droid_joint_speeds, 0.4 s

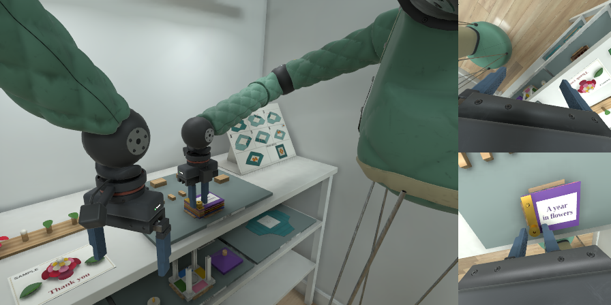R joints 72 23 -104 111 66 -77 -77, 572 61 62, 0 -1 -100, -18 -98 1, 31. L joints -52 125 6 139 60 -41 13, 432 374 136, 0 0 -100, 93 36 0, 110. Torso joints 870. Base. Camera 93 570 442, 56 -77 -31, -80 -60 3

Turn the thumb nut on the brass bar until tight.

[0.12, -0.03, -0.14, 0.01, 0.05, 0.11, -1.04, 0.72, 0.00, 0.00, 0.00, 0.00, 0.00, 0.00, 0.00, 0.00, 0.000, 0.000, 0.000, 0.000]
